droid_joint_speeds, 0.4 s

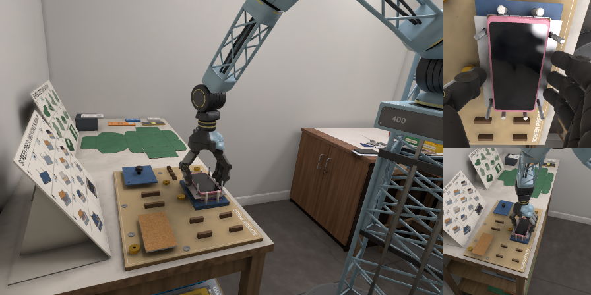R joints 21 60 -29 100 46 35 115, 553 -447 71, -2 1 -100, -98 22 2, 85, tips 0 -55 176, 30 53 178, 0 53 178, -30 53 178. Torso joints 714. Camera 1022 241 472, -58 -75 -32, -81 58 9

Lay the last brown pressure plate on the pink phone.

[-0.07, -0.10, -0.07, 0.03, -0.05, 0.08, 0.06, 0.42, 0.000, -0.004, 0.000, 0.000, 0.003, 0.000, 0.000, 0.003, 0.000, 0.000, 0.003, 0.000, 0.000]
